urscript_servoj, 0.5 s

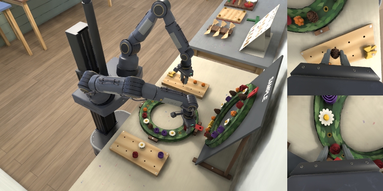R joints -6 70 16 59 -40 64 -11, 608 -49 40, 0 0 -100, -71 70 0, 47. L joints -4 34 -17 107 -17 38 67, 441 273 79, 0 0 -100, -89 45 0, 30. Torso joints 531. Base. Camera 825 -770 1105, -39 56 -73, 85 53 -5
servoj([-0.1099, 1.2188, 0.2870, 1.0263, -0.6917, 1.1113, -0.1862]) # right
rq_move(147) # right
servoj([-0.0781, 0.5915, -0.3008, 1.8737, -0.2971, 0.6599, 1.1644]) # left
rq_move(185) # left
set_torso([0.531])
set_base([0.000, 0.000, 0.0000])

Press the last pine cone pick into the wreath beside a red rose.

servoj([-0.1252, 1.1659, 0.2965, 1.0282, -0.6721, 1.1635, -0.1936]) # right
servoj([-0.2359, 0.6381, -0.2720, 1.7170, -0.2597, 0.8304, 1.2953]) # left
rq_move(211) # left
set_base([0.000, 0.000, -0.0003])
